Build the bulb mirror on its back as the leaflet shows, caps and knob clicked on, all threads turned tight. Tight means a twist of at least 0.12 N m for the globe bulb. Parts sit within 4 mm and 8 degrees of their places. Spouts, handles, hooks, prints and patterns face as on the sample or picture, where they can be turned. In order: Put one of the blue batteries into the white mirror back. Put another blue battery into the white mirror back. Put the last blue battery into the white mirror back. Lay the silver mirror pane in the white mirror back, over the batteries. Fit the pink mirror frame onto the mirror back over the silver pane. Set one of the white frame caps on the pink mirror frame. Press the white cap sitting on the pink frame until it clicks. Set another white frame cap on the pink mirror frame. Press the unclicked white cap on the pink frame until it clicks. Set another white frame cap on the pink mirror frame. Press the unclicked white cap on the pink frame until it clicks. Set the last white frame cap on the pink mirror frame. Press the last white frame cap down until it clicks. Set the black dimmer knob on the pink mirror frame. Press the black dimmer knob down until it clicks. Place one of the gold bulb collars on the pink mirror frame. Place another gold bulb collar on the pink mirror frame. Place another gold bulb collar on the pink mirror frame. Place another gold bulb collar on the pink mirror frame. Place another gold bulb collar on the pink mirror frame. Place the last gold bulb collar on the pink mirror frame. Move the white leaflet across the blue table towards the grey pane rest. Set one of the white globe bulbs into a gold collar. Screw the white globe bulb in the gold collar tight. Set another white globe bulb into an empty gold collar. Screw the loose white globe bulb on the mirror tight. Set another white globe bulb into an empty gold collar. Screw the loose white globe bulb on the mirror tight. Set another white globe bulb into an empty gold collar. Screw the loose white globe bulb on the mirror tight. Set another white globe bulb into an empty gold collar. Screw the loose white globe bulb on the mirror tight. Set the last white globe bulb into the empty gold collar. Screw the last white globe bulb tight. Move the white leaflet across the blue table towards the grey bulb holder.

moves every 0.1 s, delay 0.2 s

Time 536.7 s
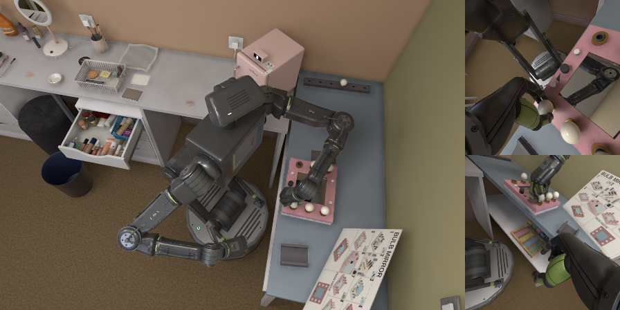C560 R507844340497597526597496523027t515518624i515575626m506543574r490540566l479539559e411798334 L570839382530593481579464450027t518476625i523434626m505434625r490458556l478458551e609770438

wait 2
Lt497484496i499508498m500507498
Lt500499500i500501500m500501500
Lt500502500i500498500m500498500
L500499501t500504500i500496500m500496500
Lt499508499i500490499m500490499r500501502l500501501
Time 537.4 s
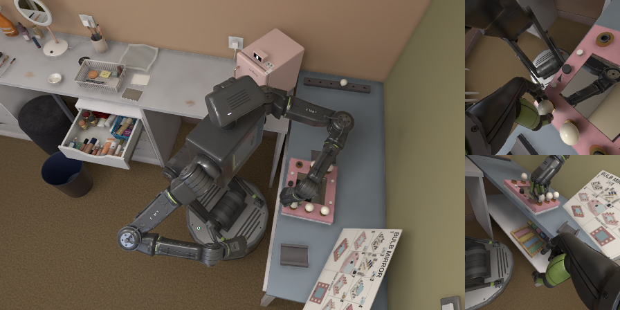C560 R507844340497597526597496523027t515518624i515575626m506543574r490540566l479539559e411798334 L570839382531593482581464454029t518477625i523433626m506433626r490458556l478458551e609770439

Lt498510499i500489499m500489499r500501504l501502503
Lt498505500i500492500m500493500l501502506
Lt498501500i500497500r500501506l500501503
L500499501t499498500l500500502
